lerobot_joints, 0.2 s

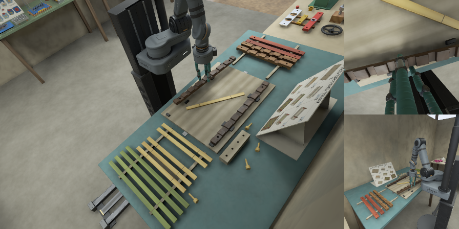R joints -72 89 17 148 -1 17 -48, 312 90 54, 0 2 -100, 40 -92 -1, 43. Torso joints 759. Base. Camera 898 -563 869, -53 33 -78, 70 69 -18
{"j1.pos": -71.8, "j2.pos": 89.1, "j3.pos": 17.4, "j4.pos": 147.9, "j5.pos": -1.3, "j6.pos": 17.4, "j7.pos": -48.4, "grip.pos": 34, "t1.pos": 758.7, "forward.pos": 0.0, "left.pos": 0.0, "turn_left.pos": 0.0}

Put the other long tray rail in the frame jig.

{"j1.pos": -74.6, "j2.pos": 101.5, "j3.pos": 19.1, "j4.pos": 146.1, "j5.pos": -4.7, "j6.pos": 18.0, "j7.pos": -60.4, "grip.pos": 26, "t1.pos": 758.1, "forward.pos": 0.0, "left.pos": 0.2, "turn_left.pos": 0.0}
